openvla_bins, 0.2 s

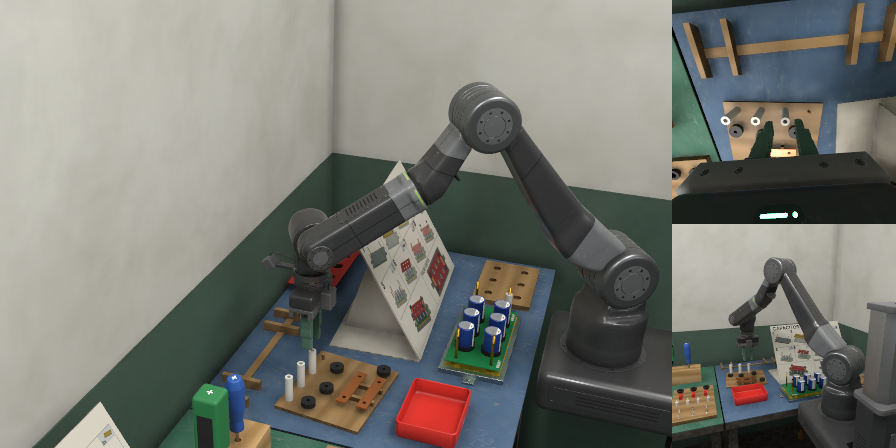R -48 218 1617, -1 90 43, 33 -40 85, 30. Base. Camera 1766, 2 -90 -43

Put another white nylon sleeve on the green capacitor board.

128 129 129 128 128 128 69 128 128 128
